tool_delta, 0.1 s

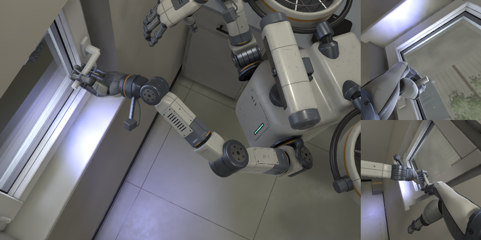R 55 864 532, 0 100 0, -94 0 -35, 96, tips 15 -12 123, 21 106 124, 4 106 125, -13 107 122, -28 104 102. L -198 953 446, -92 -29 27, 26 -96 -13, 0, tips 15 -42 122, 17 -52 124, 4 -46 123, -12 -46 121, -28 -57 109. Camera 2603, 8 94 33, 100 -9 0

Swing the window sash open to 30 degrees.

R499501500 L499497499501500500500t504474486i502517492m500505497r501503498l500500500
